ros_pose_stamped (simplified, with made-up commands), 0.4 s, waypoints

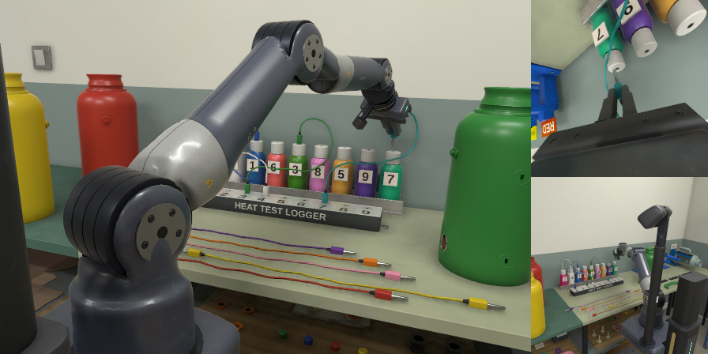R 828 -266 237, 73 -24 -64, 36 93 6, 12. Base. Camera -308 -289 375, 92 31 -25, 32 -95 2
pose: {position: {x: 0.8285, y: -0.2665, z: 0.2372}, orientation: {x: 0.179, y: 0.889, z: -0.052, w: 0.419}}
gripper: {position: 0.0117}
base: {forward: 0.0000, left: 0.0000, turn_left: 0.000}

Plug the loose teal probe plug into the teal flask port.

pose: {position: {x: 0.8561, y: -0.2686, z: 0.2343}, orientation: {x: 0.144, y: 0.879, z: -0.075, w: 0.448}}
gripper: {position: 0.0000}
